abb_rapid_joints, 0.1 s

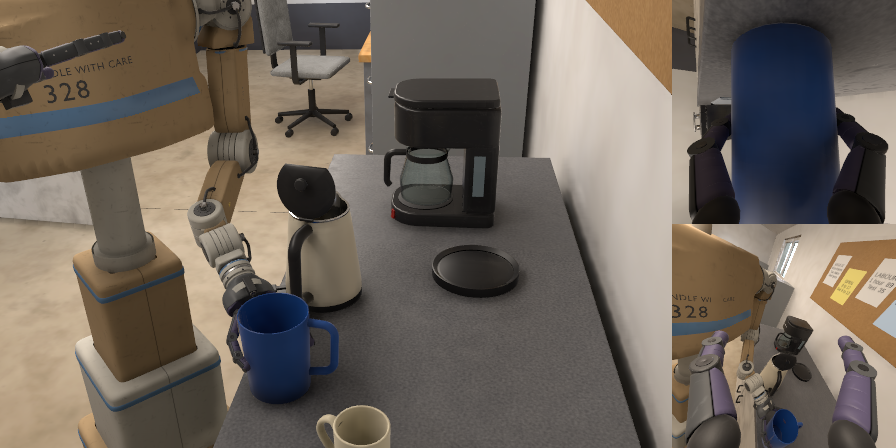R joints 85 39 -57 82 -64 70 121, 347 -102 573, -47 88 -7, 80 46 38, 126, tips 0 -74 146, 0 74 147. L joints 5 -3 -46 71 36 -16 -80, 475 80 72, 89 -9 -44, 10 99 0, 100, tips 0 59 146, 0 -58 147. Torso joints 726. Camera 1287 -354 784, -73 51 -46, 59 81 -4
T_ROB_R: MoveAbsJ [84.7,38.7,-57.3,82.3,-64.3,69.7,121.3], vmax, fine, tool0;
T_ROB_R: g_MoveTo 126.1;
T_ROB_R: Set_thumb [0.0,-74.4,146.1];
T_ROB_R: Set_index [0.0,73.6,146.7];
T_ROB_L: MoveAbsJ [4.6,-2.6,-46.2,71.5,36.4,-16.1,-79.7], vmax, fine, tool0;
T_ROB_L: g_MoveTo 100.0;
T_ROB_L: Set_thumb [0.0,58.6,146.1];
T_ROB_L: Set_index [0.0,-58.0,146.7];
Set_torso [725.9];

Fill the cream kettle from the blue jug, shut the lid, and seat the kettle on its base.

T_ROB_L: MoveAbsJ [4.6,-2.5,-46.1,71.5,36.3,-16.2,-79.7], vmax, fine, tool0;
T_ROB_L: g_MoveTo 85.5;
T_ROB_L: Set_thumb [0.0,42.6,147.1];
T_ROB_L: Set_index [0.0,-29.5,147.2];
